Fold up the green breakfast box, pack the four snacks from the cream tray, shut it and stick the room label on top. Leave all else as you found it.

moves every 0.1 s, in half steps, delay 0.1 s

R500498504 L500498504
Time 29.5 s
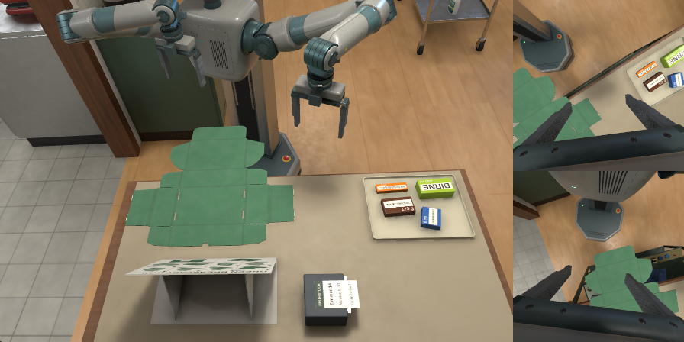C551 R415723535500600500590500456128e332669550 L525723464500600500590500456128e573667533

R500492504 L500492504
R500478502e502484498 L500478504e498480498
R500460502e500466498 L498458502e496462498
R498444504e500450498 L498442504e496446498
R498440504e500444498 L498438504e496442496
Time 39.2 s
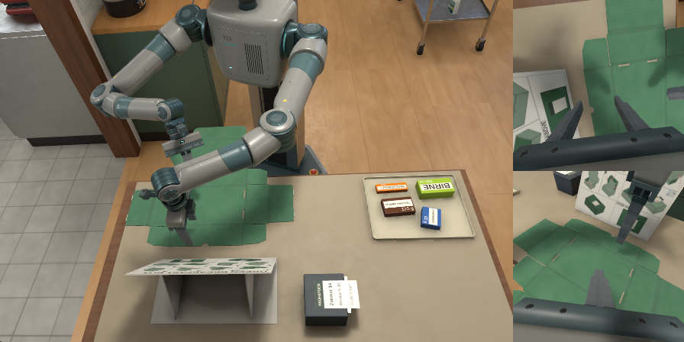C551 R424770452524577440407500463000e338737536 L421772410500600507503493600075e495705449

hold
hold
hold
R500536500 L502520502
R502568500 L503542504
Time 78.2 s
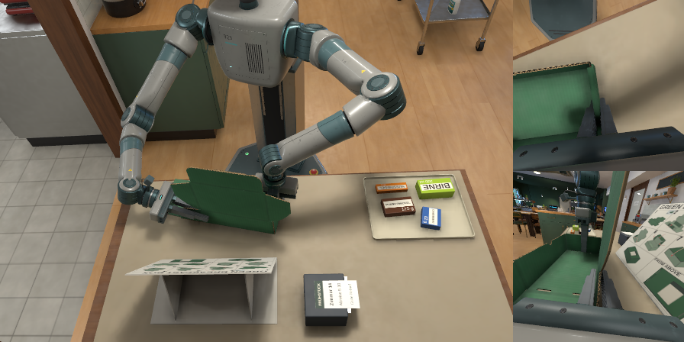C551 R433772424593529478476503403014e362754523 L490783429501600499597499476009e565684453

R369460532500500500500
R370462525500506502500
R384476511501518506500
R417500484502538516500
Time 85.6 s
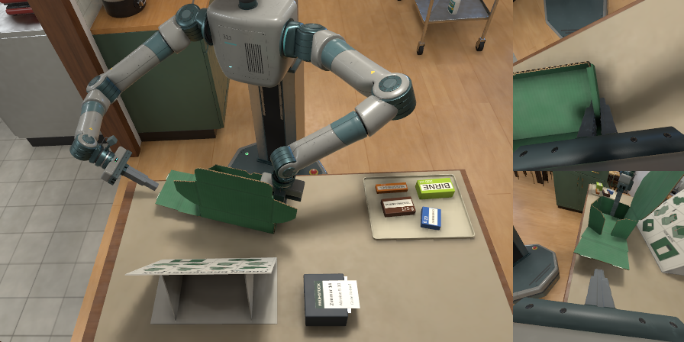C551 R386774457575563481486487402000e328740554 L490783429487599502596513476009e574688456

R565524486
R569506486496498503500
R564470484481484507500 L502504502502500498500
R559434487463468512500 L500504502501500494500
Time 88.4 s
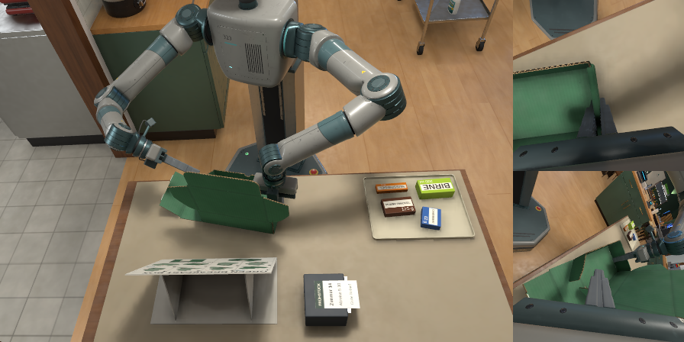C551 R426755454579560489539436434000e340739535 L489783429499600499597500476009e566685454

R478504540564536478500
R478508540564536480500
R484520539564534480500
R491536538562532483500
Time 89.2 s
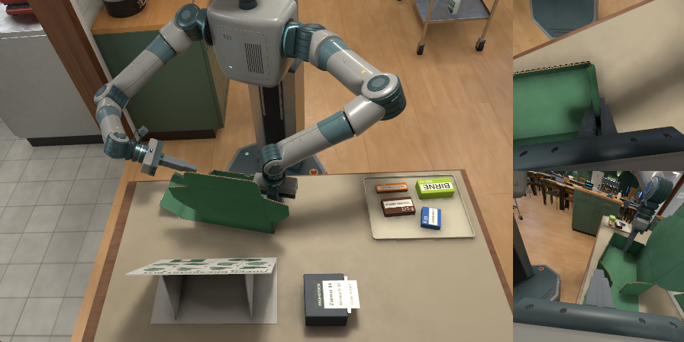C551 R423765465587548495500489401000e334746547 L489783429499600499597500476009e566685453

R530544455e540516456
R537522436
R556506431
R572502443
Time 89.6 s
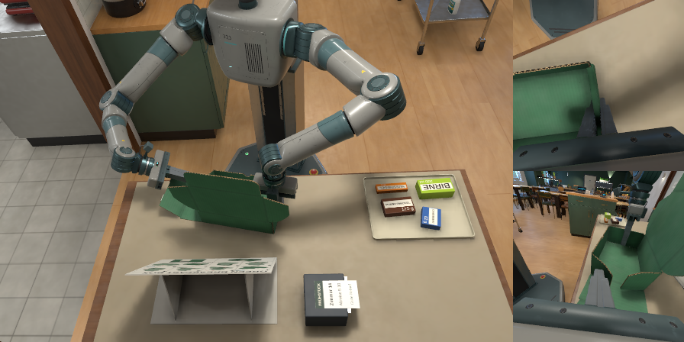C551 R427772458589546497497500400000e339749542 L489783429499600499597500476009e566685453

R586500469
R590500495
R587498528
R578498547
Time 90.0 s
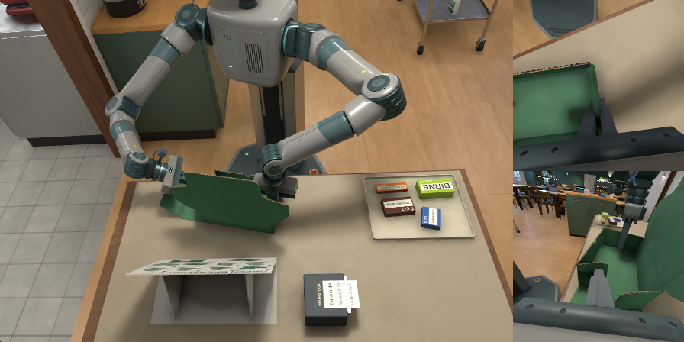C551 R440773453588547497497500400000e347749533 L489783429499600498597500476009e566685453

R553498545 L501510504
R528498528
hold
R503500504
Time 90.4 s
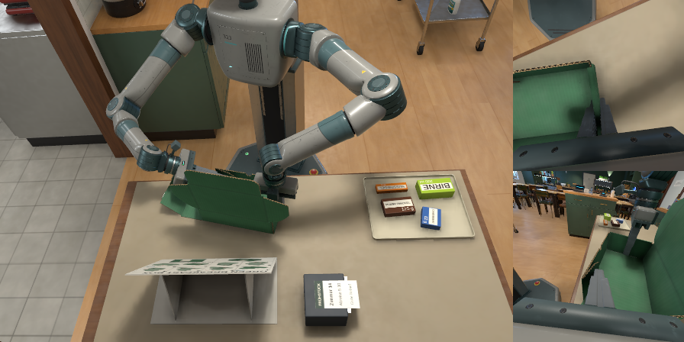C551 R448773459588547496496499400000e347751534 L490783429500600498597500474009e566685454

R481500481
R455500458
R426498450500504500500
R405498458500510500500
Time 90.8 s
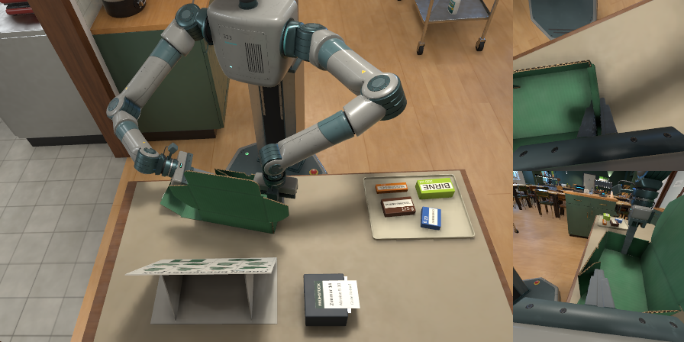C551 R446773456588547496496499400000e348751534 L490783429499600498597500475009e566685453

R384496467500530500500
R373496464500552500500
R378496441500566500500
R401498422500568500500
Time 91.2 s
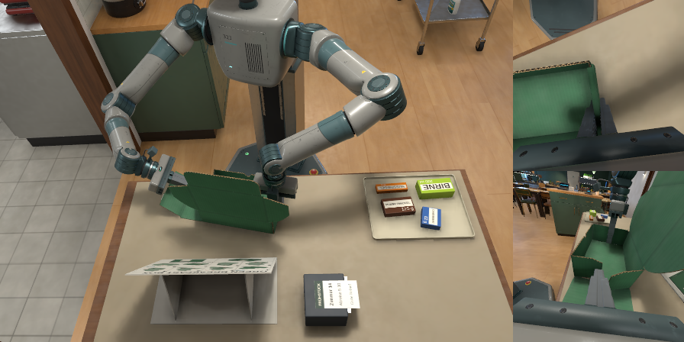C551 R427772449586547481478500402000e342749539 L489783429499600498597500476009e566685453

R459498425500556498500e479488519
R518500447500540500500e497492496
R567500476e509494480
R590498493e520498471
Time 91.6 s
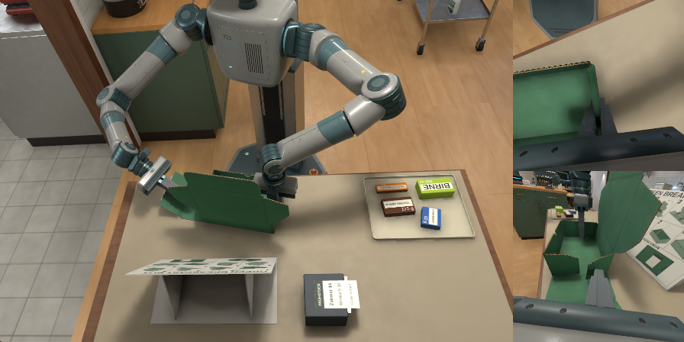C551 R421773438577547457451500413000e336748546 L489783429499600498597500476009e566685454

R595498486e532500457
R590498466e546502443
R572500439e558502431
R553498423e562500430
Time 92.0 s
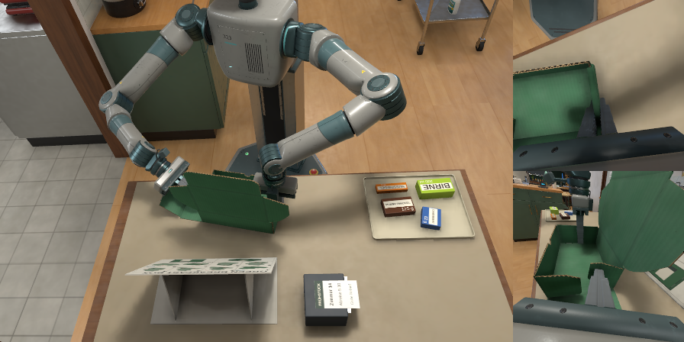C551 R435773434576547455449500414000e340747540 L489783429499600498597500476009e566685453

R531500439e549498446
R515498463
hold
R500498500
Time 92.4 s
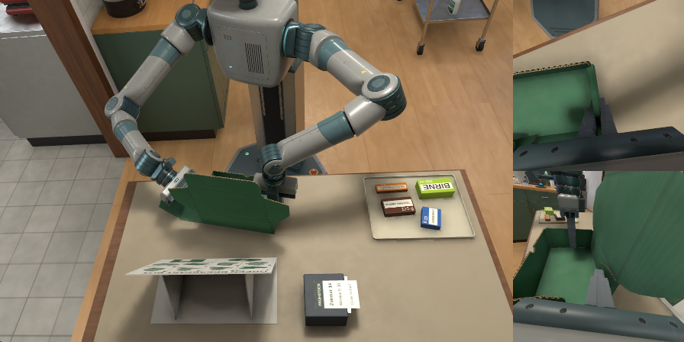C551 R440773426576547455449500414000e348747530 L489783429499600498597500477009e566685453

R494500527
R484500555
R466500570
R446498573500498500500
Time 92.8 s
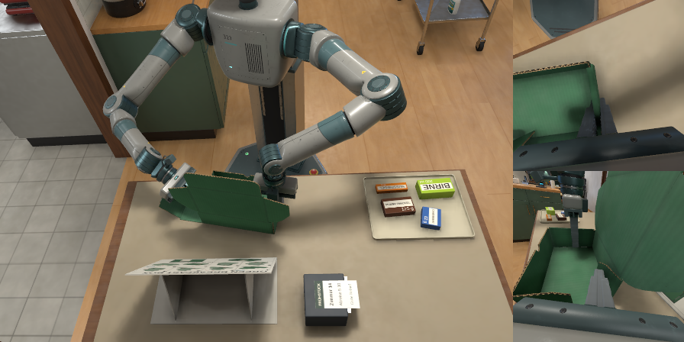C551 R439773430576547455449500414000e346747532 L489783429499600498597500477009e566685453

R430496573500480502500
R416492577503462504500
R406480575501452508500
R399468570499452510500
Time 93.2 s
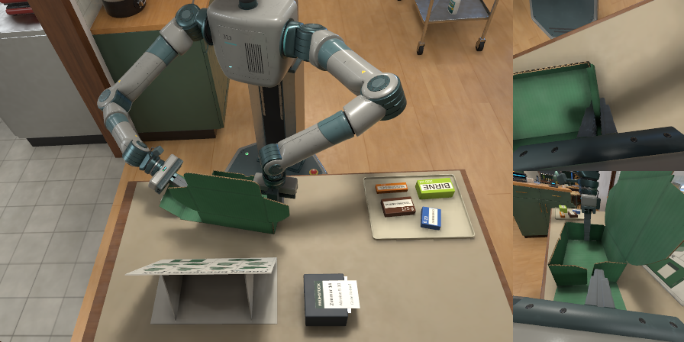C551 R428772441579549463458500409000e338747542 L489783429499600498597500476009e566685453

R393456558498462512500
R392448546496472517500
R388444539495482519500
R396442532493488519500
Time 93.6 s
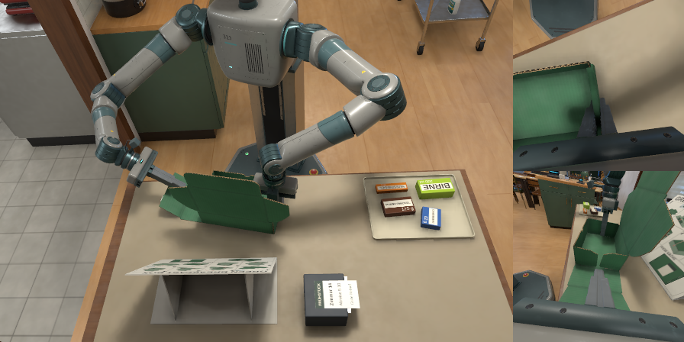C551 R410766450581554478477496403000e333741545 L489783429499600498597500476009e566685454

R423458524494492515500
hold
hold
hold
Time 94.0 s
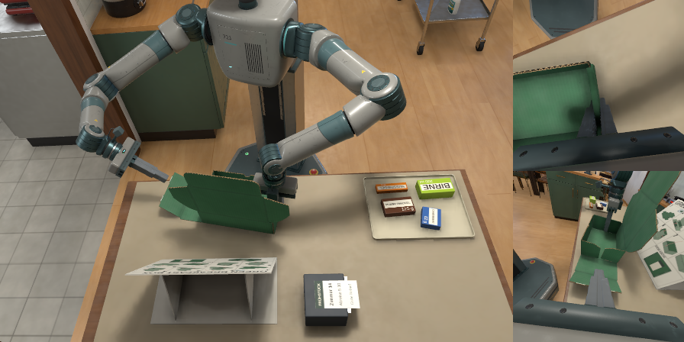C551 R399760454578560480482491402000e328734549 L489783429499600498597500476009e566685454

R500498500
hold
R481512505498498502500
R447538514495494509500
R434572518494492513500
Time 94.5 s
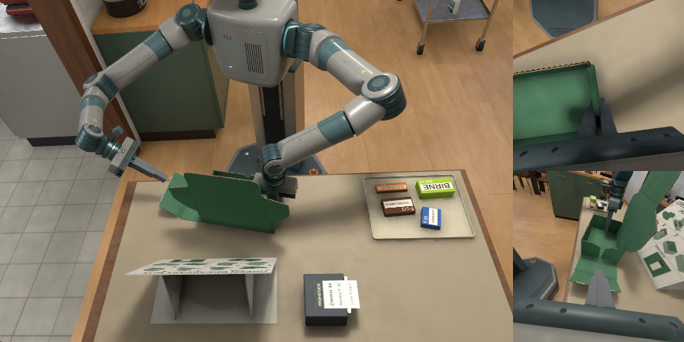C551 R398760454577560480482491402000e328734549 L489783429499600498597500476009e566685454

R449600514494494511500
R488602504
R527580494
R553550488e519522479
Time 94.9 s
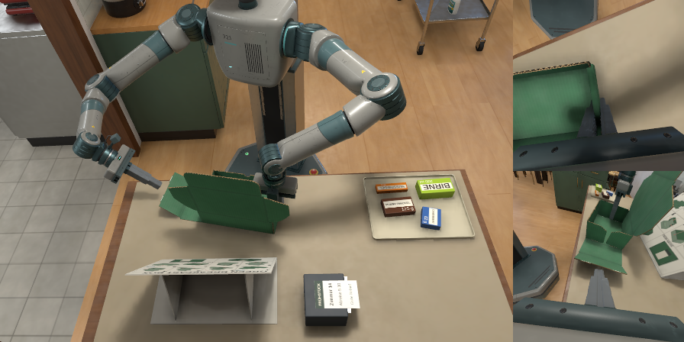C551 R390773456575564481486487402000e328738552 L489783429500600498597500476009e566685454

R562530485
R564512484496496503500
R564494484488490504500
R562484485477480506500
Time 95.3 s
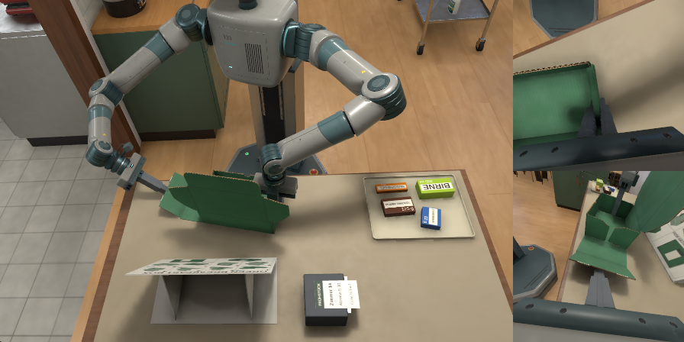C551 R399780453574564481487486402000e331741549 L489783429499600498597500476009e566685454

R564482484463468510500
R564482484453460511500
R562482485447454514500
R559478487445452514500
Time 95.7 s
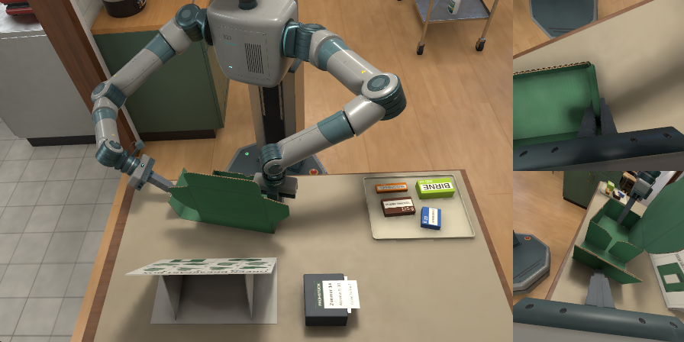C551 R407778451574564481499473404000e334742545 L489783429499600498597500476009e566685454

R551472490444452514500
R547470491444450514500
R543472492444450514500
R545474491444450514500
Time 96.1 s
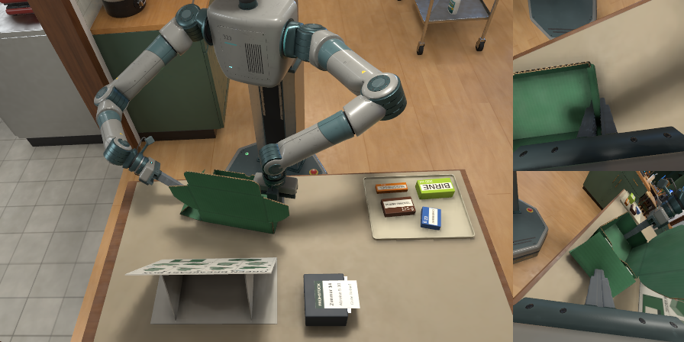C551 R416774449574564481529444423000e337743540 L490783429500600498597500475009e566685454

R545478491444450514500
R547482489443452512500
R547484489443452512500
R539490492453460511500
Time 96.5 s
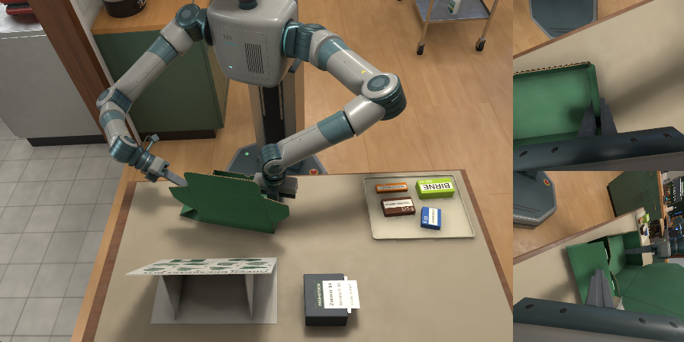C551 R423770447574565481552427455000e341743536 L490783429500600498597500476009e566685454

R525492494469474509500
hold
R504498499
hold
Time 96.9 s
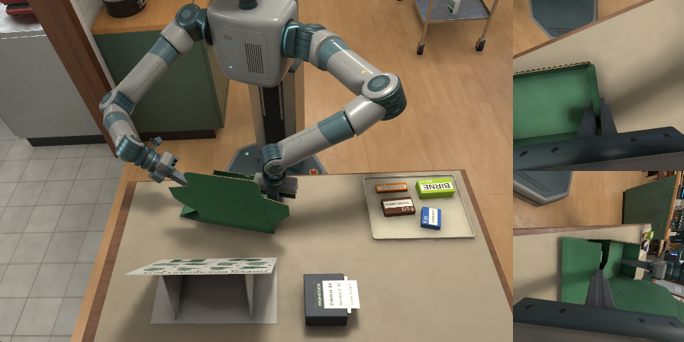C551 R428769446574564481561424479000e343744534 L490783429499600498597500476009e566685454

hold
R494464503519516493500
R485434506537532488500
R463426512553544486500
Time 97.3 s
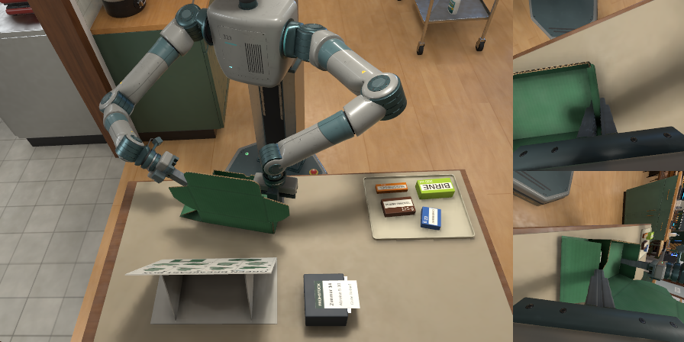C551 R428769446574564481562424481000e343744534 L490783429499600498597500476009e566685454

R442444517558550485500
R424468519560552485500
R412482523560552483500e458470541
R410494523560552483500
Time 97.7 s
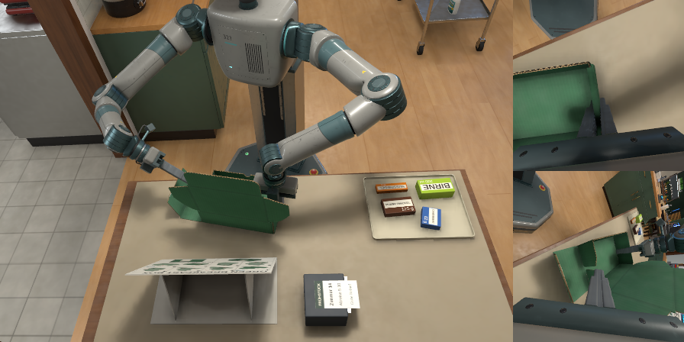C551 R420758448574565481545432442000e338737536 L490783429499600498597500476009e566685454

R408502524560552483500
R410516523560550485500
R410532523558550485500
R415548525558550485500
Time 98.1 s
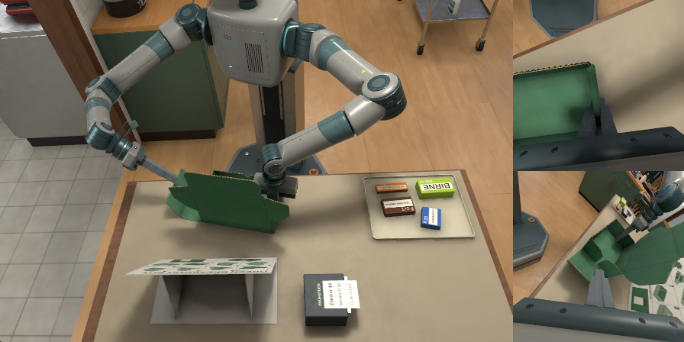C551 R406758452574564481518454413000e331733544 L490783429499600498597500476009e566685454

R418554522556550486500
R442542517541536490500
R467524509523520494500
hold
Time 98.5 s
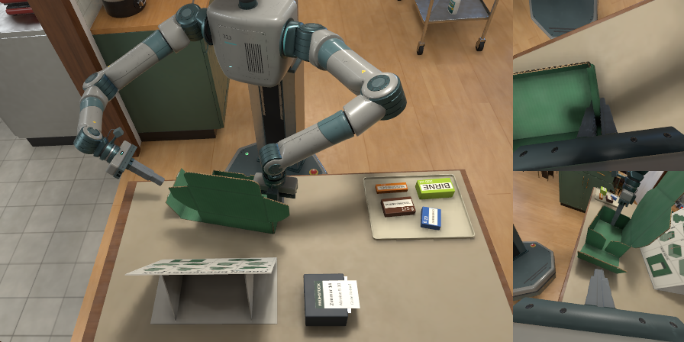C551 R393766455574564481490483402000e327734551 L490783429499600498597500476009e566685454

hold
hold
hold
R519520495 L501506504507500507500
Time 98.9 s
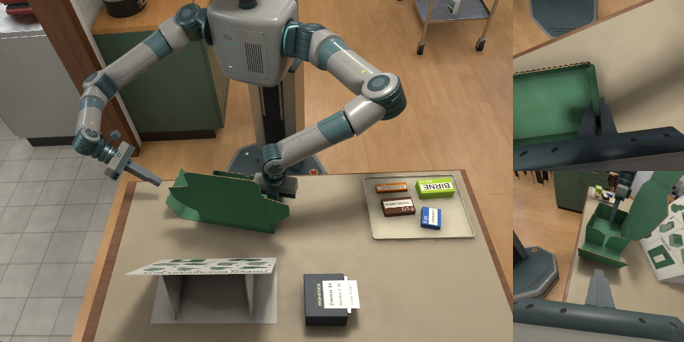C551 R391767455574564481487487402000e327734551 L490783429499600498597500476009e566685454

R539542490 L503504504509500517500
R555560488 L503502504510500525500
R559560487 L503500504510500527500
R561550487 L501500504509500519500
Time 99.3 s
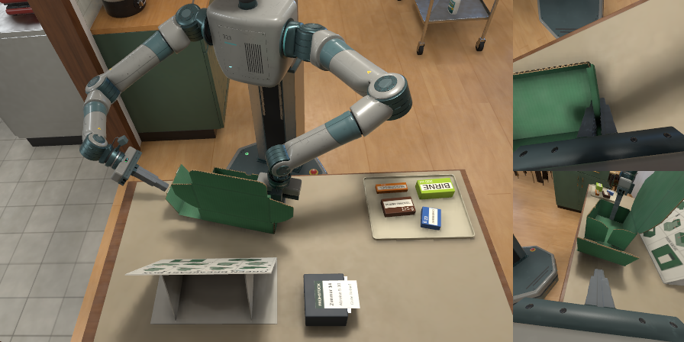C551 R395772454574564481487487402000e329737550 L490783429492600500597507476009e571687455

R561536487 L501500504
R559522487
R559512487 L499500504502500502500
R557504488
